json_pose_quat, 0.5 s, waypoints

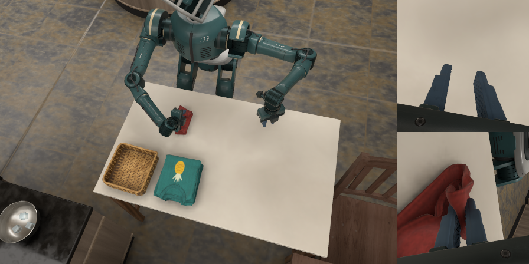R 375 -3 36, -80 7 -60, -60 3 80, 9. L 395 432 153, 0 0 -100, -57 82 0, 30. Base. Camera 1118 411 1407, -42 -20 -88, -28 96 -8
{"right": {"position": [0.375, -0.003, 0.036], "rotation": [0.300, 0.611, -0.652, -0.333], "gripper": 0.009}, "left": {"position": [0.395, 0.432, 0.153], "rotation": [0.000, -0.300, 0.954, 0.001], "gripper": 0.030}, "base": [0.000, 0.000, 0.000]}

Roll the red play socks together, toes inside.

{"right": {"position": [0.376, 0.004, 0.034], "rotation": [0.302, 0.644, -0.633, -0.306], "gripper": 0.007}}
